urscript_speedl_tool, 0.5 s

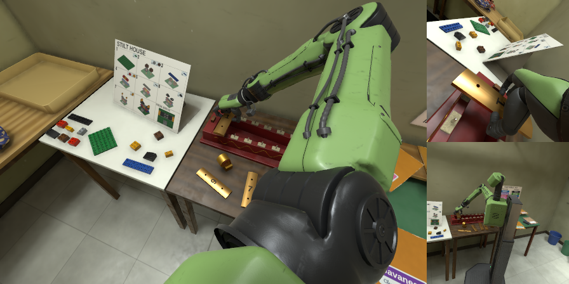R 59 578 559, 5 99 11, -91 0 41, 23, tips 18 21 107, 19 73 109, 6 45 63, -10 43 56. Base. Head -46 53. Camera 682, 0 80 60, 100 0 0

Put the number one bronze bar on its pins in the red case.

speedl(in_tool([0.005, 0.001, 0.056, 0.00, 0.00, 0.00]), a=5)
rq_move(233)
set_thumb([0.000, 0.000, 0.000])
set_index([0.000, 0.000, 0.000])
set_middle([0.000, 0.000, 0.000])
set_ring([0.000, 0.000, 0.000])
set_base([0.000, 0.000, 0.000])
set_head([0.00, 0.00])
